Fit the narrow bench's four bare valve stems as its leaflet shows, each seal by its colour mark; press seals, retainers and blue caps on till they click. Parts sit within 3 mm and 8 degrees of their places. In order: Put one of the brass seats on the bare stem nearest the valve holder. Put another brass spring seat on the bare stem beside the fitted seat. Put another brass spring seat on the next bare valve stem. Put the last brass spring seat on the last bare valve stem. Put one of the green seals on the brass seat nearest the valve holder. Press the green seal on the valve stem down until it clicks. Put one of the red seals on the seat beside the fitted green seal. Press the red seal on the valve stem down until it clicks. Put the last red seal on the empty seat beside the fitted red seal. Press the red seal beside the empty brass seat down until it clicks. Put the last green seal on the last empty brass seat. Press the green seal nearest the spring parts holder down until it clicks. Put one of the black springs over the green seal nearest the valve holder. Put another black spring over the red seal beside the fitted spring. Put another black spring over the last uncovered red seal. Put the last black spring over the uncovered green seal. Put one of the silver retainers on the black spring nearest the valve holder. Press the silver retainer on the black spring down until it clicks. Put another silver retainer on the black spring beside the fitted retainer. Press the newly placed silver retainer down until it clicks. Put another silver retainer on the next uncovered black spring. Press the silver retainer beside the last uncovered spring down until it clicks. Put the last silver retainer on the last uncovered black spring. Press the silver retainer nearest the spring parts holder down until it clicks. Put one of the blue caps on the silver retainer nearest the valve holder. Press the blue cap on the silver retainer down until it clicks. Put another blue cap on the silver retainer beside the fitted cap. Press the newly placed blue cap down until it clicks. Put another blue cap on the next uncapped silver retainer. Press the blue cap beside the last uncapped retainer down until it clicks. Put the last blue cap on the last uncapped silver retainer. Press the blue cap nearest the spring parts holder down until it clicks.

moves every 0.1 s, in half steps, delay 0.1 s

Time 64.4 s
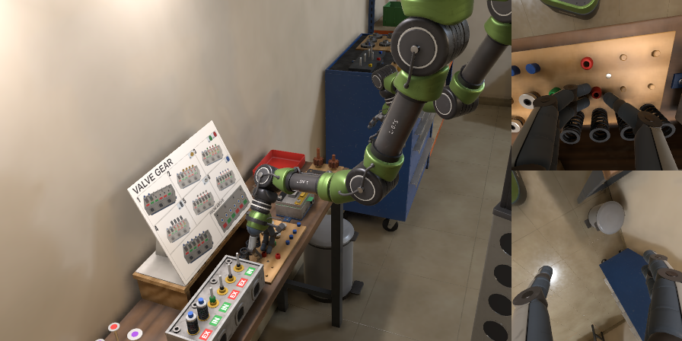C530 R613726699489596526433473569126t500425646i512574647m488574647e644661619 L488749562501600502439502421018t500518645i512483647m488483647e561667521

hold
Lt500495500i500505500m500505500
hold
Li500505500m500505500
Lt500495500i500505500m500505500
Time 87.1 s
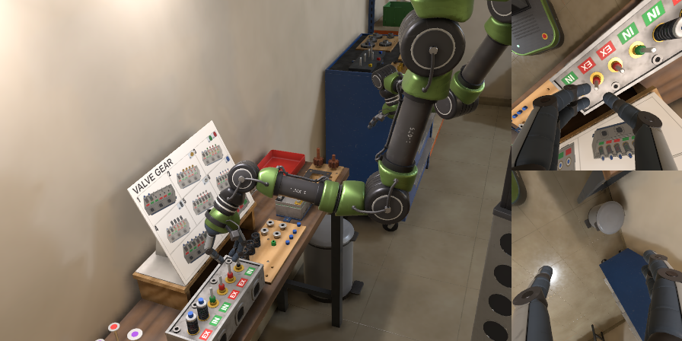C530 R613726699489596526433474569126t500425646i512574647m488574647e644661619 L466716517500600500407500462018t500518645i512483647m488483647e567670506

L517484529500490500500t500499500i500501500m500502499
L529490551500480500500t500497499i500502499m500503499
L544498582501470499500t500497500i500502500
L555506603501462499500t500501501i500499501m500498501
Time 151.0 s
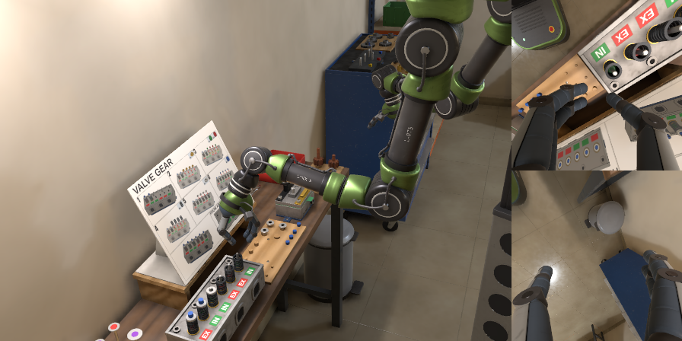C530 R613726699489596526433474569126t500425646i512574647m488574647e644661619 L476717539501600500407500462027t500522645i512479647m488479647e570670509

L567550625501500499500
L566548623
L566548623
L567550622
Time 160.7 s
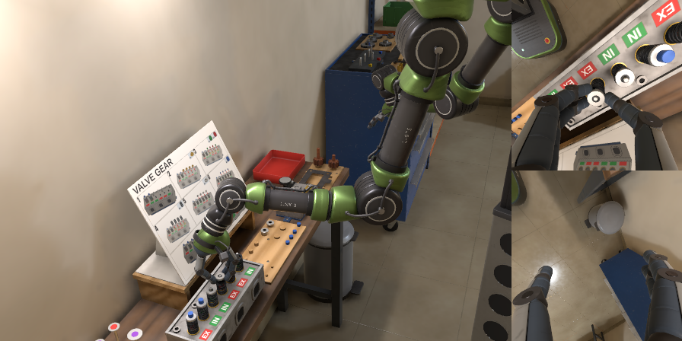C530 R613726699489596526433474569126t500425646i512574647m488574647e644661619 L462721505506600503408506462018t500519646i512485646m488483647e561669504

Lt500503500
Li500497500m500497500
Lt500501500
L503494500i500498500
L503488500
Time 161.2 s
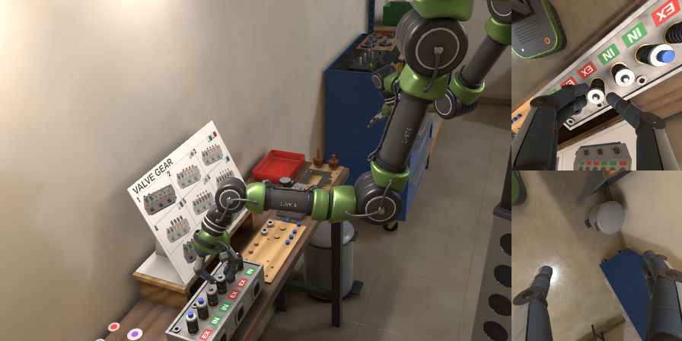C530 R613726699489596526433474569126t500425646i512574647m488574647e644661619 L462721505506600503408506462026t500522646i512480646m488479647e561669504

L497484497500500503500
L487484493496500507500
L478490491495500509500
L476502491495500509500
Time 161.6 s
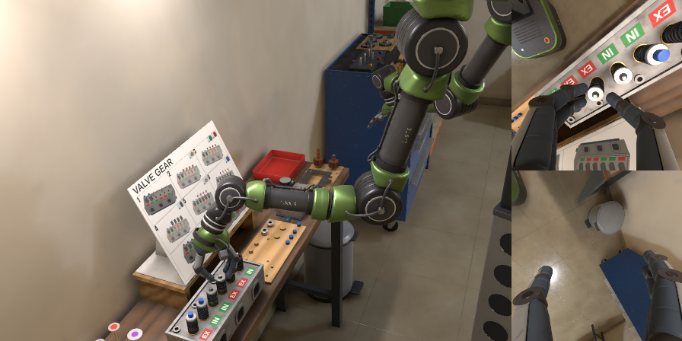C530 R613726699489596526433474569126t500425646i512574647m488574647e644661619 L461719505505600503408505462027t500522646i512479646m488478647e561669504

L481514494496500507500
L490522496
L496530496m500503499
L497536497
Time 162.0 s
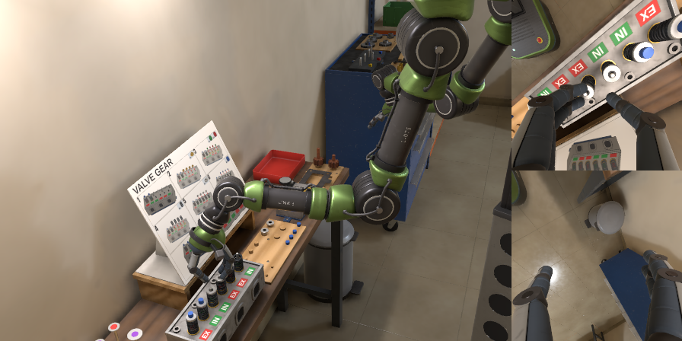C530 R613726699489596526433473569126t500425646i512574647m488574647e644661619 L458719504501600500407501462029t500522646i512478646m488475647e560668504

L497538497m500505500
Li500501501m500506500
hold
Li500501502m500507501
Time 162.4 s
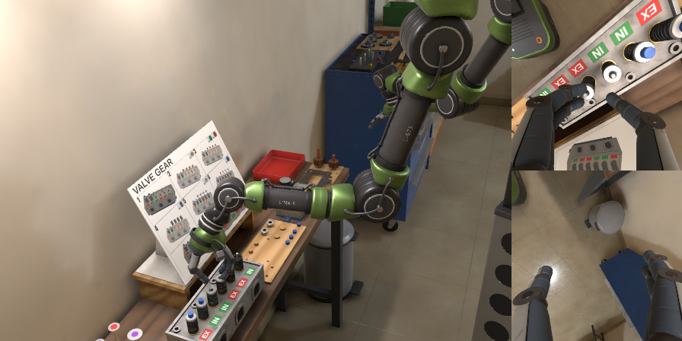C530 R614727699488596526433473569126t500425646i512574647m488574647e644661619 L458719504501600500407501463029t500522646i512478645m488475646e559668504

Lm500508501
hold
Li500502503m500509502
Lm500510501
Lm500511501
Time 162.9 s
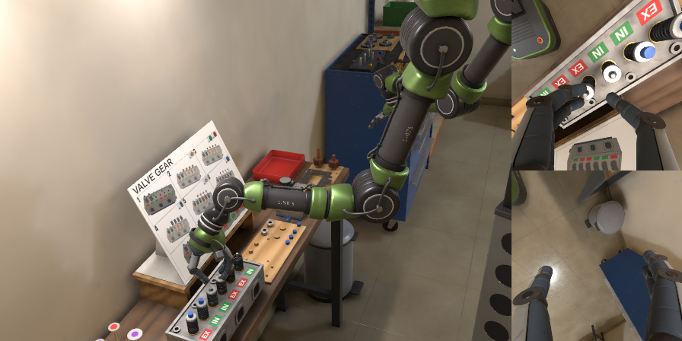C530 R614727699488596526433473569126t500425646i512574647m488574647e644661619 L458719504501600501407502463029t500522646i512478646m488475646e558668504

L498532496i500502502
L497522497m500511500
L497500497m500512500
L497470500
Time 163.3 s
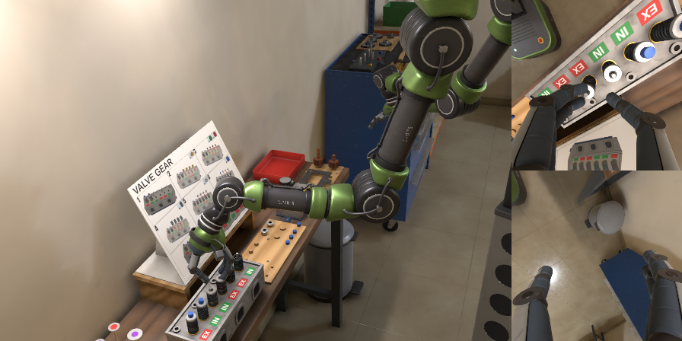C530 R614727699488596526433473569126t500425646i512574647m488574647e644661619 L458719504502600501407502463028t500522646i512479647m488476647e558668504

L504450517m500512499
L519436547499496504500m500503499
L539452582i500499499m500494500
L551482607500494500500m500492500
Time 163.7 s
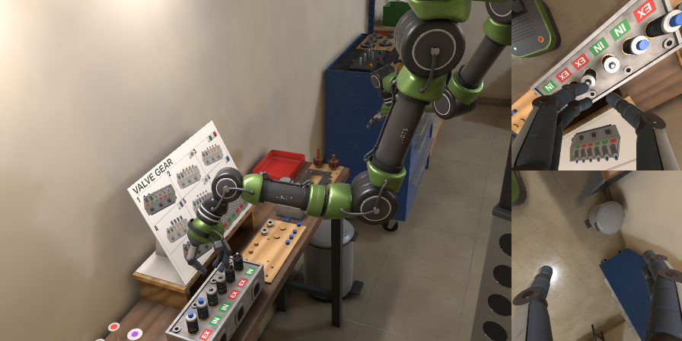C530 R612726699489596526433474569126t500425646i512574647m488574647e644661619 L458713507500600500408501462022t500522646i512480648m488486647e560669505

L556510622500494500500i500499499
L555530629501492499500i500499499
L552538632501492499500
L552540632501492499500
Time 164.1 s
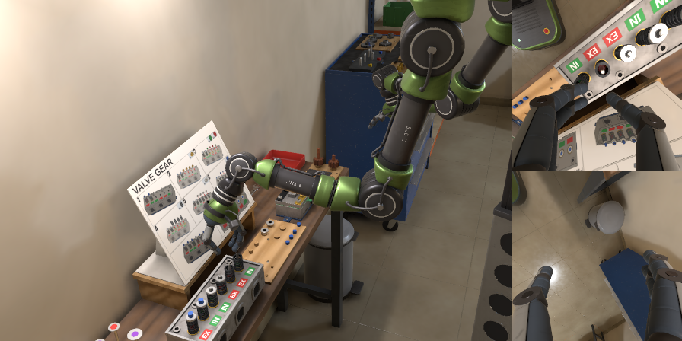C530 R613726699489596526433473570126t500425646i512574647m488574647e644661619 L467714526500600500409500458026t500522646i512479647m488479647e564669508

L552540632501494499500
L555540632501494499500
L555538632501494499500
L555538632501492499500
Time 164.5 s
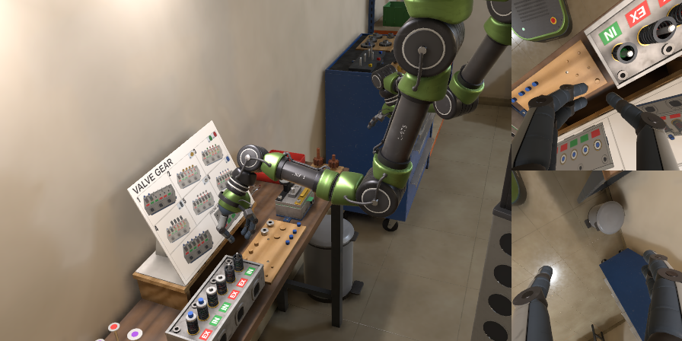C530 R613726699489596526433474569126t500425646i512574647m488574647e644661619 L474720547501600500411501455027t500522646i512478647m488479647e565669512

L555538632501492499500
L554538634501492499500
L554538634
L554538634501494499500
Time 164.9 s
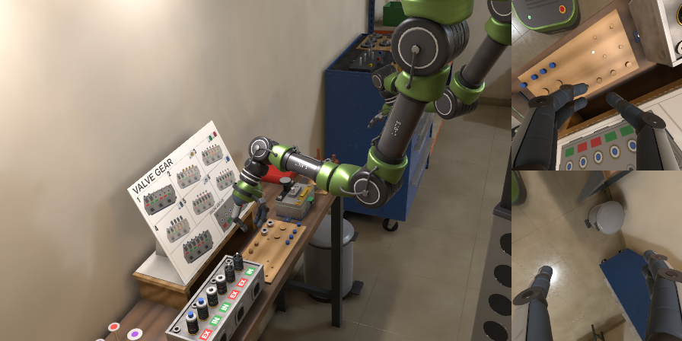C530 R613726699489596526433474569126t500425646i512574647m488574647e644661619 L483726568502600500413502451027t500522646i512478647m488479647e563668519

L555538632501494499500
L555538629503492500500
L549542616
L541552595501494499500
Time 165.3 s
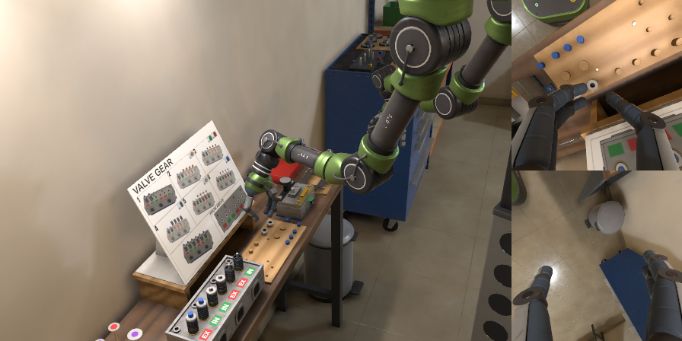C530 R613726699489596526433474569126t500425646i512574647m488574647e644661619 L491732589502600501414502448027t500522646i512478647m488479647e560665530

L528554567
L517550538
L509536517
L504520504
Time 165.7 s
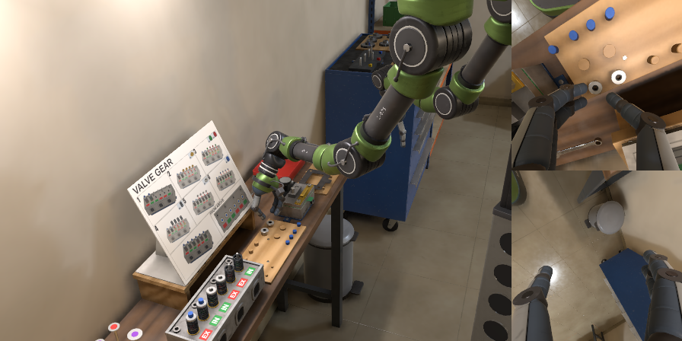C530 R613727699489596526433474569126t500425646i512574647m488574647e644661619 L495741600503600501415502447027t500522646i512478647m488479647e557660540

L503508497501500501500
L500502497
hold
hold
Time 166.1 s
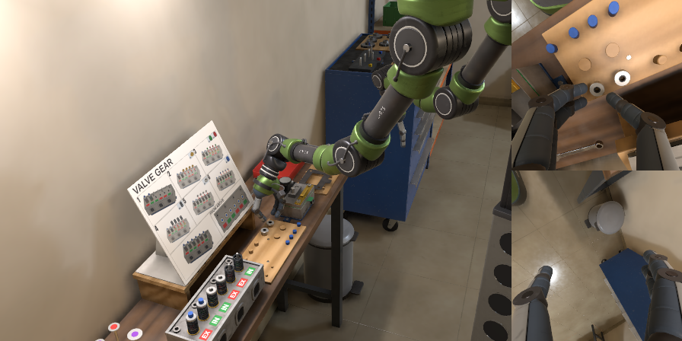C530 R613726699489596526433473569126t500425646i512574647m488574647e644661619 L495743600502600501415502447027t500522646i512478647m488479647e556659541

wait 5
L500498497
hold
hold
L500504497
L501512496
L501522496
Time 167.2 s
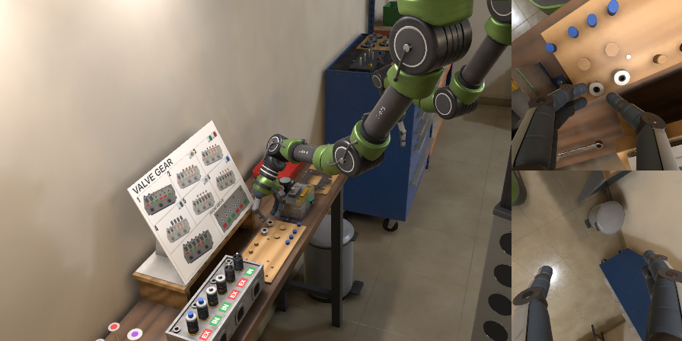C530 R613727699489596526433474569126t500425646i512574647m488574647e644661619 L495743600502600501415502447027t500522646i512478647m488479647e556659541

L501530496
L500530497
L500524497
L501514496
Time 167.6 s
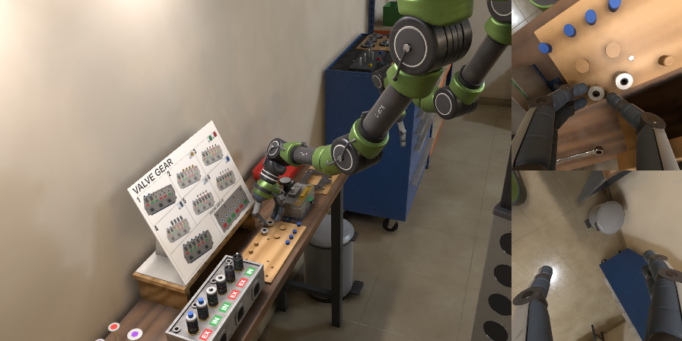C530 R613727699489596526433474569126t500425646i512574647m488574647e644661619 L495747600502600501415502447027t500522646i512478647m488479647e555658543

L503506497
hold
hold
hold
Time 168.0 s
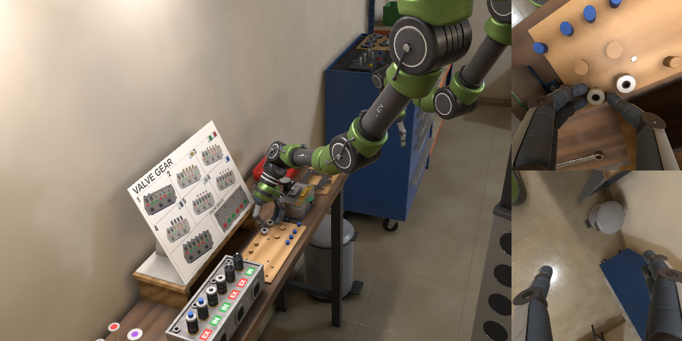C530 R613727699489596526433474569126t500425646i512574647m488574647e644661619 L495749600502600501415502447027t500522646i512478647m488479647e555657543

hold
Lt500495500i500505500m500506500
hold
L500498497t500495500i500505500m500506500
Li500505500m500506500
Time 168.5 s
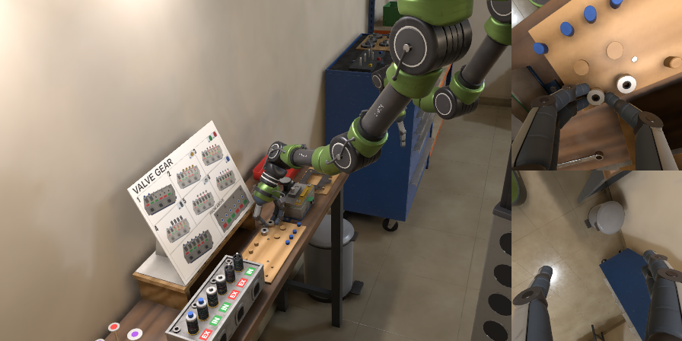C530 R613727699489596526433474569126t500425646i512574647m488574647e644661619 L495749600502600501415502447019t500519646i512482647m488483647e555657543

Lt500500499i500502500m500501499
Lt500494498i500503499m500505498
Lt500489496i500506498m500507497
Lt500485494i500509496m500510496
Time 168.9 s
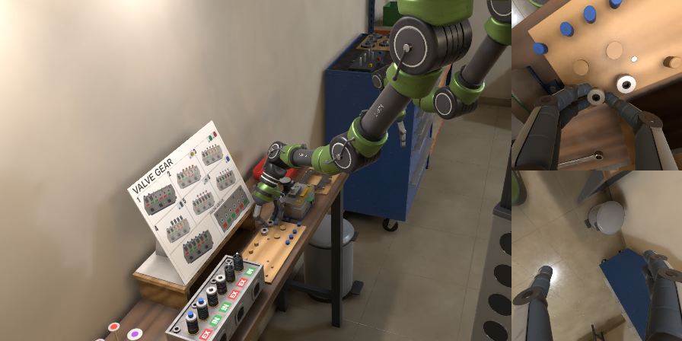C530 R613727699489596526433474569126t500425646i512574647m488574647e644661619 L495749600502600501415502447017t500518645i512484647m488485647e555657543

L500492497t500487495
L500484497i500510496m500511496
L498466487t500489496
L493446472500502500500
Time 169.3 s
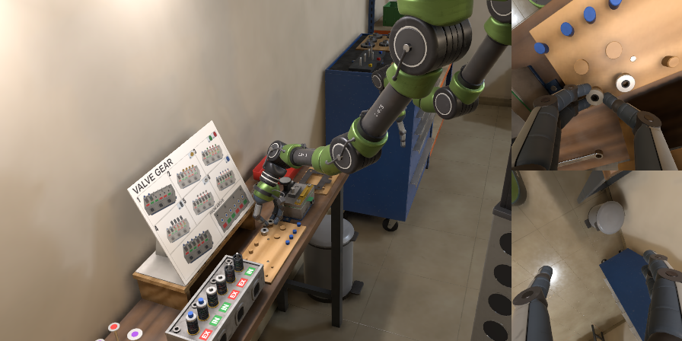C530 R613727699489596526433474569126t500425646i512574647m488574647e644661619 L495748600502600501415502447014t500516644i512484646m488485647e555658543

L485436445501504499500
L474432416501506499500
L466436392501506499500
L460438376501506499500
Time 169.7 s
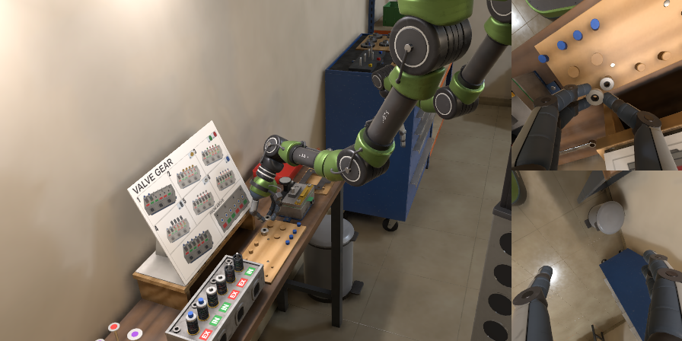C530 R613727699489596526433474569126t500425646i512574647m488574647e644661619 L492738592502600502414503448014t500516644i512484646m488485647e558662535

L458440369501508499500
L458440369500508500500
L458440369500508500500
L458440369500508500500
